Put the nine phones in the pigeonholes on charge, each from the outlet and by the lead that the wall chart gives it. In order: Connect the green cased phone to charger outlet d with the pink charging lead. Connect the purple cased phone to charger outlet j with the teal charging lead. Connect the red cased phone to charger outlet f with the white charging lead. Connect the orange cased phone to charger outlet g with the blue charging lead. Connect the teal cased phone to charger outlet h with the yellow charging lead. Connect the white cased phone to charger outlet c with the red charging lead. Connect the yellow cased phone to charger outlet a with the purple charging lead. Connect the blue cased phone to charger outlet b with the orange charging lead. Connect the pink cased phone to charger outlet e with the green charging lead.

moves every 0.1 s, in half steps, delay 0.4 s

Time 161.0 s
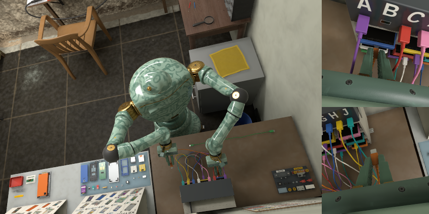C566 R450843295508576436401500487014e386773301 L518862281508577437401500487011e549791371

hold
hold
L503498491
L501498498494500498510
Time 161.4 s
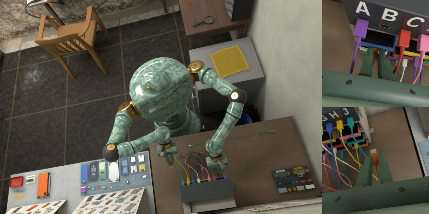C566 R450843295508576436401500487014e386773301 L518862280508578438401500487011e548791370

L500498500494500498508
hold
hold
hold
L499490510
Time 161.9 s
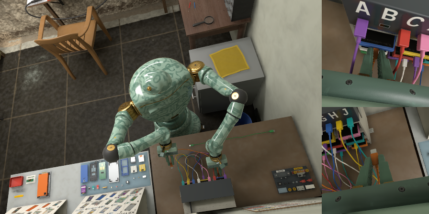C566 R450843294508576436401500487014e385773301 L518862279509577437401501487020e548791370

R504500501 L498476518
R519498500 L497452522
R537496498 L497434520
R563496494500498500500 L500420513
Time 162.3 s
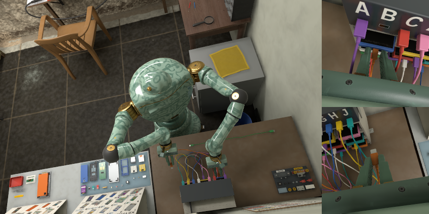C566 R450843295508576436401500487014e386773301 L518862280509577436401501487019e549790371

R585496491 L505420510502498501500
R599494489 L538448525502488501500
R605494489 L572482548500476500506
R609494490 L591498561500470500500
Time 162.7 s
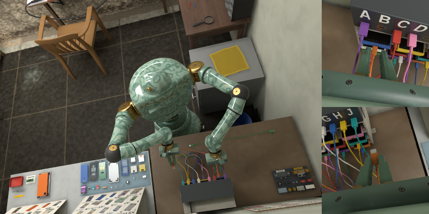C566 R456843294508576436401500487014e393773301 L517851284509576436401501487019e550782376

R607494490 L595500562500470500500
R608492488 L595502562500470500500
R607494490 L595502564500468500500
R605494489e578534526 L595500564500468500500
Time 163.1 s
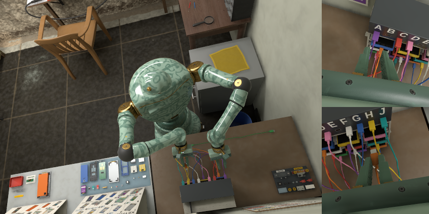C566 R477842292508577436401499487014e412774303 L528842291516577438403500475025e556777386

R599498487e576540530 L595500562500468500500
R580512481e564536528 L593500561500468500500
R559526476e546540520 L593502563500468500500e528522560
R536528474 L593498561501470498500e525522557
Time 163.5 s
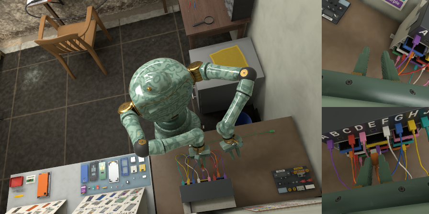C566 R501841289508577436401499487014e431779309 L548842305530576443411500454025e563777399

R520530479 L595500564501468498500e523528556
R509518486 L593498563501468498500e520530553
L593500563500468500500
L593498561500468500500e512524546
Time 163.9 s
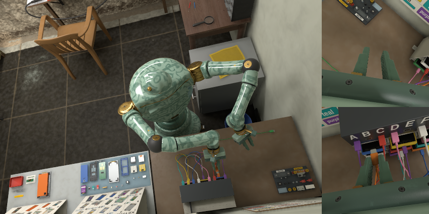C566 R517844285508577436401500487014e442788314 L569843318542577451425499434025e569781412

L593498563500468500500e511528544
L589500562501470498500e507522536
L583500555501472498500e504516531
L566498543500478500500
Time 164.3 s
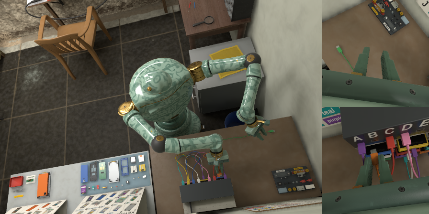C566 R519848283509576436401500486014e443790314 L589843332552577462442499419025e573787424

L544498532500486500500
L520498515501492498500
L505498504
hold
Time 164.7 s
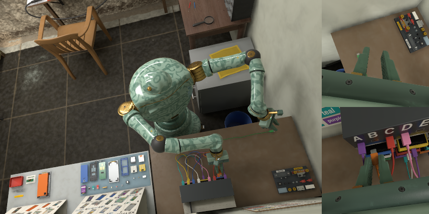C566 R519848283509576436401500486014e443790314 L608843344559577474460500408025e574791431

hold
R494496494
R489496488
R491496484
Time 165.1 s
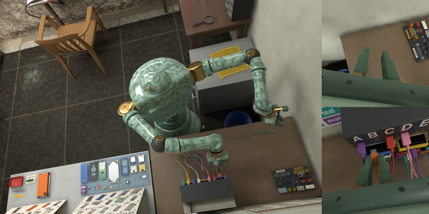C566 R519848282509576436401500486014e443790314 L612843347560576477465500406025e574791431

R497498484
R503498486
R502498488
R501500484
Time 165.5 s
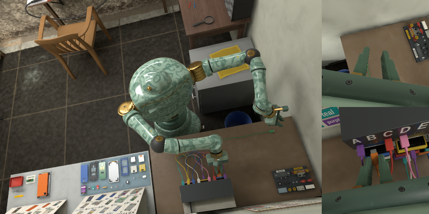C566 R517847281509576436401500486014e441790313 L612843347560576477465500406025e574791431

R501498479
R501498477
R503500473
hold
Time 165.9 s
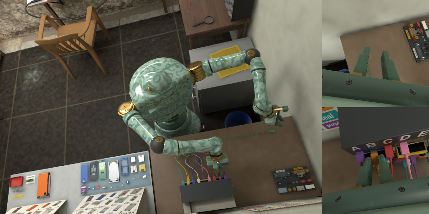C566 R518847278509576436401500486014e442791312 L612843347560576477465500406025e574791431

R500498481
hold
hold
R501498490
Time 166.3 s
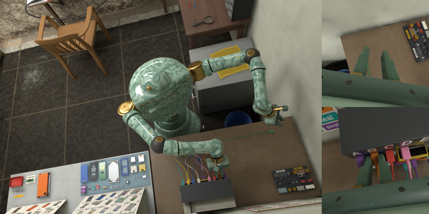C566 R518847276508577437401500486014e442792313 L612843348561576477465500406025e574791432

R501498498496500499510
R500498500496500499505
hold
hold
R499496504 L499502502
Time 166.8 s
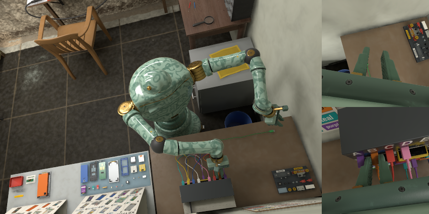C566 R518847276508577437401500487014e442791313 L612843347560576477465500406025e574791431

R497482509 L499518502500494500500
R495468520 L499538504500488500500
R485464537501510498500 L498566506500480500500
R472468552500522500500 L497590508499472502500
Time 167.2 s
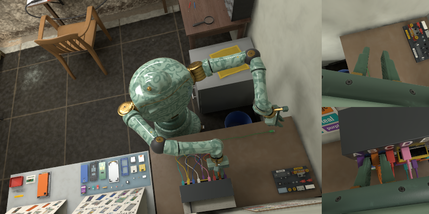C566 R518847275509576436401500487019e442791313 L612843347560576477465500406025e574791431

R463480559500530500500 L497602509499468502500
R457492564500536500500 L497606509500468500500
R452498566502540501500 L497604508500468500500
R452498566501540503500 L498596506500470500500
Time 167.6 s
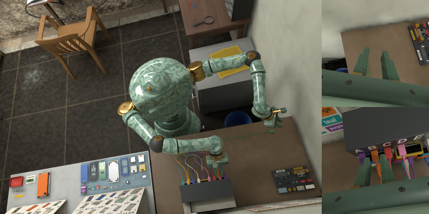C566 R516841281506576436400501492019e441784315 L612854348563577485476500403025e575794425

R454498567501538503500e513490519 L497576503500478500500
R454500567502538501506 L497552501500486500500
R455506563500540500500 L497524501499492502500
R459514560499540502500
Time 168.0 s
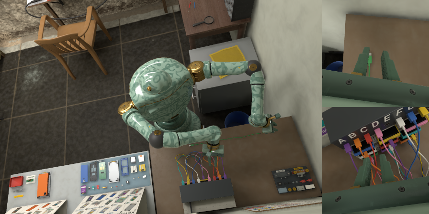C566 R507839295489577437402501518019e443779319 L611877350564577500500500400025e574803412

R462532555501540503500
R468548546502538501500
R471558541500538500500
R474560540500538500500 L500498500
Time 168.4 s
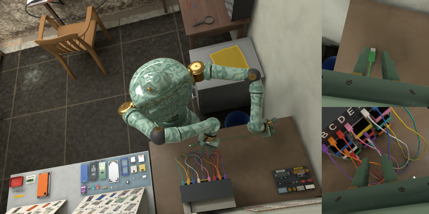C566 R497840308472577442410501545025e446778323 L611887350564577507510500401025e574807408

R474562540502538501500
R474562540502538501500
R473562537500538500500
R472562539500538500500e503564484
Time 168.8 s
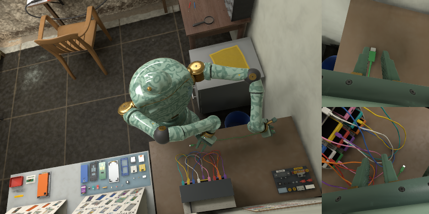C566 R491851318457577453427501568025e450786323 L611887350563577507510500401025e574806408

R475562538500536500500e501566485
R478562533500536500500e496568486
R485564525500536500500e495568490
R490564516502534501500e496562494
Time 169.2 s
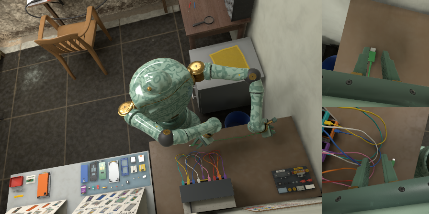C566 R485865326445577467449501586025e452798321 L611887350563577507510500401025e574806408

R496550507500526500500e496546499
R499534504500518500500
R499516502
R500504500501502498500
